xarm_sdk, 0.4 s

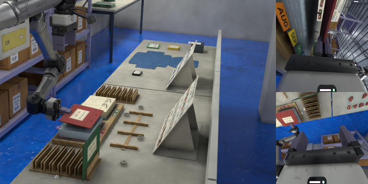R 420 -280 540, 0 0 -100, 0 -100 0, 94. L 278 135 107, 99 2 -11, 11 0 99, 4. Base. Camera 920 -1575 862, -17 93 -33, 98 20 6
right.set_servo_cartesian([419.6, -280.3, 540.1, 180.0, 0.0, 0.0])
right.set_gripper_position(850)
left.set_servo_cartesian([277.8, 134.9, 106.5, 96.3, 0.0, 90.9])
left.set_gripper_position(32)
base.move(0.0, 0.0, 0.0)

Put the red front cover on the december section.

right.set_servo_cartesian([419.5, -279.9, 540.1, 180.0, 0.0, 0.0])
left.set_servo_cartesian([278.8, 135.2, 103.4, 95.9, -0.1, 90.9])
left.set_gripper_position(0)
